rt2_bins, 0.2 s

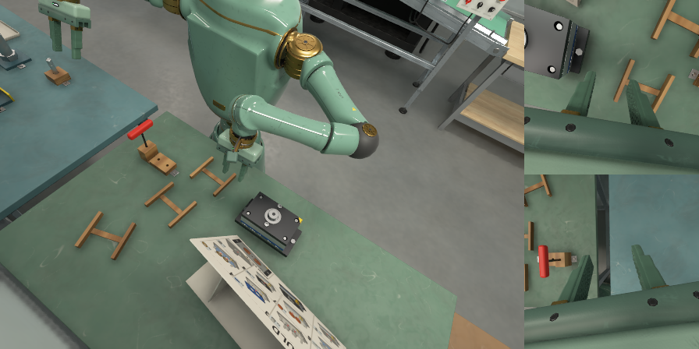R 465 -272 311, 46 8 -88, 18 -98 0, 51. L 416 260 156, 21 2 -98, 8 -100 0, 41. Base. Camera 772 482 798, -52 -20 -83, -54 83 14

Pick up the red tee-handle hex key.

0 128 128 128 128 128 128 138 133 93 133 127 134 126 161 128 128 128
